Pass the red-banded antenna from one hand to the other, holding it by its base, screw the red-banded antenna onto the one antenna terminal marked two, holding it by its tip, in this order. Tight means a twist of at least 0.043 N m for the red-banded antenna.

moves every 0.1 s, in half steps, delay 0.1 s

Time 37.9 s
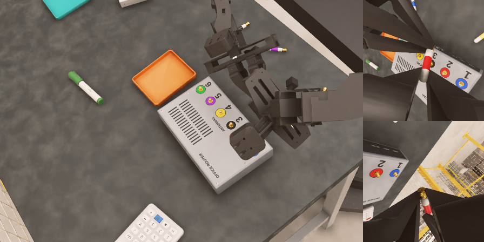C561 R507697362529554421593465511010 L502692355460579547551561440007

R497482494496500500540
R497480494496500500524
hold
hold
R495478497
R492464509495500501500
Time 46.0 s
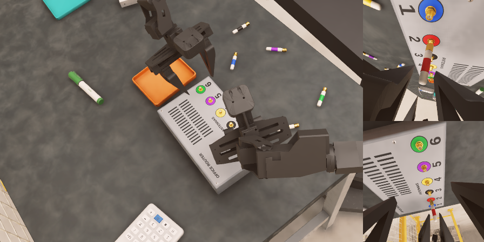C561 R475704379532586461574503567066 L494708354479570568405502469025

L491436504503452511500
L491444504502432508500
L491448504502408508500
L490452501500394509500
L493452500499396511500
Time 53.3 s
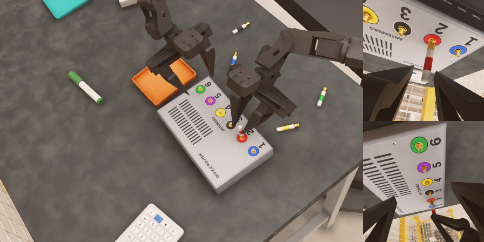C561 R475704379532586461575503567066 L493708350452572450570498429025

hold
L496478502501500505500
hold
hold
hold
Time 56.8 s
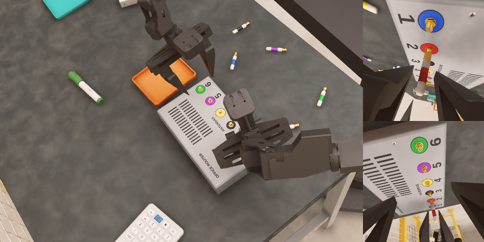C561 R475705380532586461575503567066 L493708353471571565410502457026

L490436506501408510500
L494452503500394507500
L495456501500396509500
L494454499497410510500
L492452498495422513500
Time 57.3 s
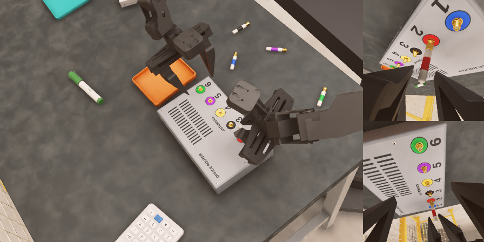C561 R475705380532586461575503567066 L493708353439572531460505409026

L490458494491428511500
L488464493490430510500
L490468494488430509500
L490472494487418506500
L492480493488404505500
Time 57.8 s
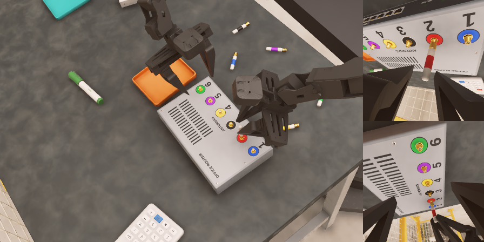C561 R475705380532586461575503567066 L493708352432573492515504401026

L495478493489402503500
L498474496491410504500
L499474497495430501500
L502476497498450503500
L502478497501472503500
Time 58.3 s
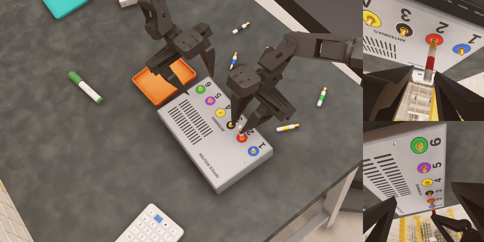C561 R475705380532586461575503567066 L493708351449572453567498426026

L499478497501486505500
hold
hold
L495478501500500504475
L495476501500502504500
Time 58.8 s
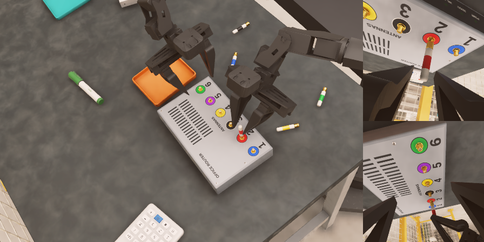C561 R475705380532586461575503567066 L493708350452572450571499430017

L493462500500512507500
L491448500501526510500
L489446499502544508500
L489446499504560509500
L488448500503578511500
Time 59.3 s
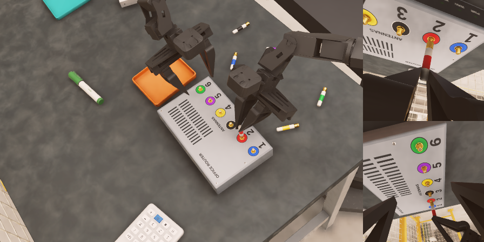C561 R475705380532586461575503567066 L493708351444572460556498417008

L489448503505592512500
L491450504505596512500
L493452505506596510500
L493458505506588510500
L492470507507580508500
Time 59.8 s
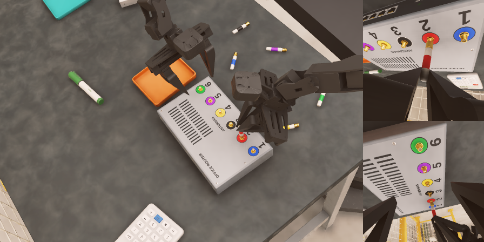C561 R475705380532586461575503567066 L493708352432573503492497400008

L493478505510574506500
L493478505511578504500
L493476505511584504500
L493476505511590504500
L495474504511592504500
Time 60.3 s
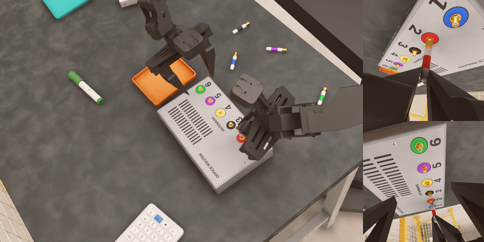C561 R475705380532586461575503567066 L493707353446572543436498423008

L496474502510586503500
L497476501507574504500
L497478498504558505500
L495478497501542505500
L496480495
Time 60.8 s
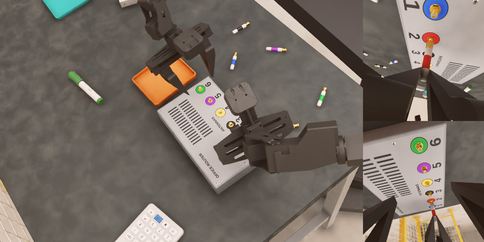C561 R475705380532586461575503567066 L493707354475570567407501464008

L494478494500512507500
L494480494
hold
L493476496500500507518
L491460495502498508500
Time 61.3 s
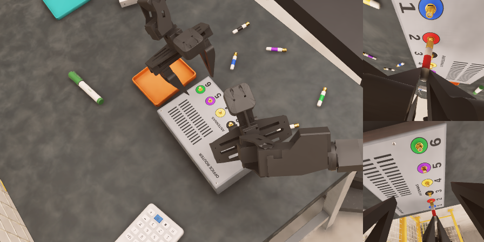C561 R475705380532586461575503567066 L494706354478570568405501469013

L490446497501496510500
L491444500502486508500
L491446504502470508500
L489444503502448508500
L490444506501428510500
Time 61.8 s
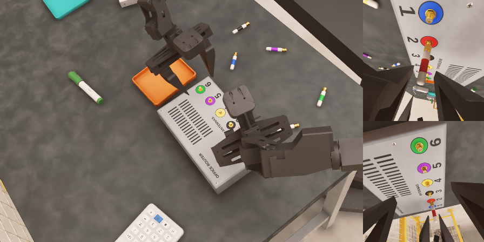C561 R475705380532586461575503567066 L493707353470571564410502456026

L490448506501406510500
L492452502500394509500
L493454500500398509500
L496452500499410511500
L495452497495422513500
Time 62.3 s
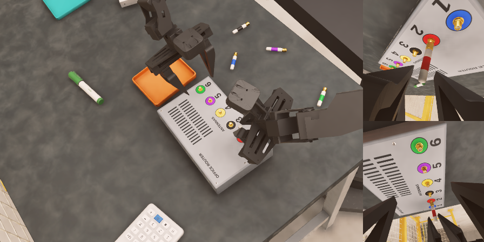C561 R475705380532586461575503567066 L493708353439573531460505408026

L492458493493428512500
L490464494490432510500
L488468493488428509500
L488470493487414506500
L492480491486402504500
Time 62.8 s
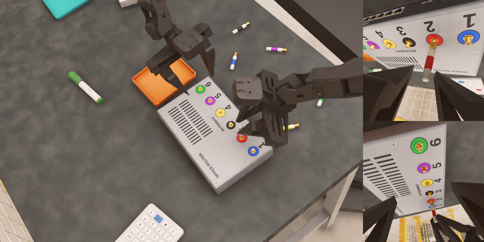C561 R475705380532586461575503567066 L492708352432573491517504402026

L495476493489402503500
L499474497492414502500
L502474497496432502500
L502478497498452503500
L500478496500472504500
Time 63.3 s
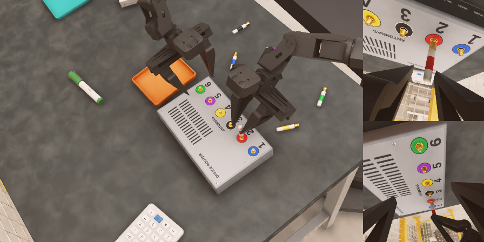C561 R475705380532586461575503567066 L493708351450572453567499426026

hold
hold
hold
L495460501500500507475
L495446501501502510500
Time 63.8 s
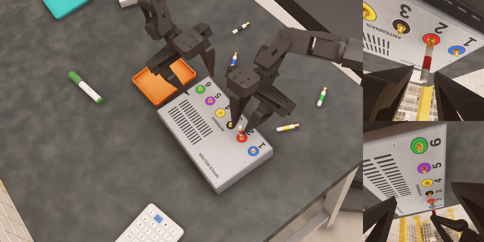C561 R475705380532586461575503567066 L493708350452572450571498430020

L494442499501512510500
L492444498501524510500
L489444499501542510500
L491446500501560510500
L490446501503578511500
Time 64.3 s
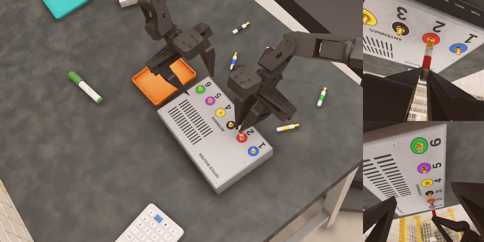C561 R475705380532586461575503567066 L493708350444572459557498418008

L489448503503592511500
L491448504504596509500
L493450505506596510500
L492458507506588510500
L492470507508580509500
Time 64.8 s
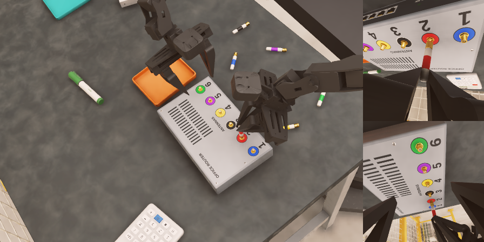C561 R475705380532586461575503567066 L493708352432573503492497400008

L492476507510574506500
L493476505511578504500
L493474505511584504500
L493474505511592504500
L494474503511592504500
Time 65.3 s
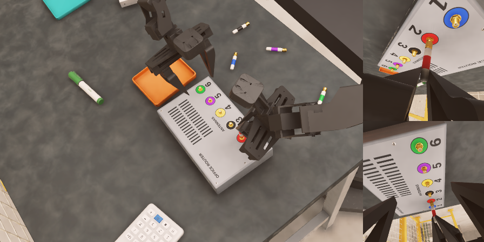C561 R475705380532586461575503567066 L493707353446572543436498423008

L495474501509586505500
L496474500507574504500
L497476498504558505500
L498476496503542506500
L497478494501524505500
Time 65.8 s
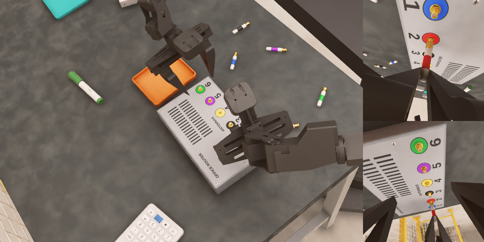C561 R475705380532586461575503567066 L493707354475570566407501464008

hold
L494478494501504505500
hold
hold
L495468501
hold
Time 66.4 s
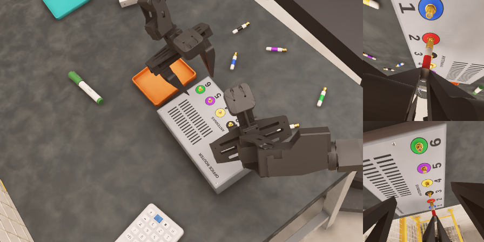C561 R475705380532586461575503567066 L494707354478570568405500469008

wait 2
L494472499501498505518
L491474495501496505500
L490462497503484506500
L489448499502468508500
L488434500504440509500
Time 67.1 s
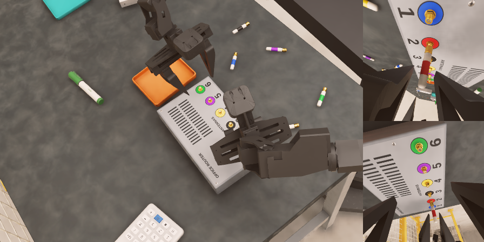C561 R475705380532586461575503567066 L494710353475571566407503463026

L486424504502418513500
L490436506501400510500
L494452503500392509500
L496458500498394508500
L495452497496408511500
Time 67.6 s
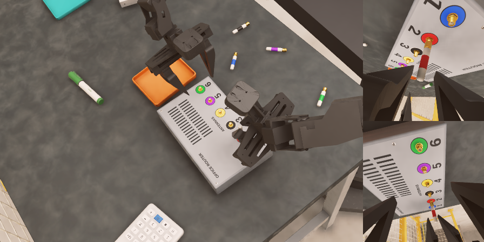C561 R475705380532586461575503567066 L493708353441573535453505412026

L493448496494420515500
L491450495490426513500
L490458494490420510500
L488466493486414508500
L488480493485406505500
